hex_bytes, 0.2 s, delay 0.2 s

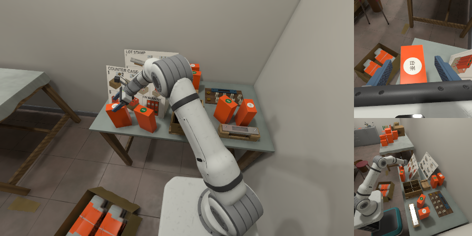R -356 560 548, -78 60 -18, -24 -2 97, 85. Base. Camera 750, 0 78 62, 100 0 0

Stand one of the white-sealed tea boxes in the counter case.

7E57FD81F800800800A10800800800
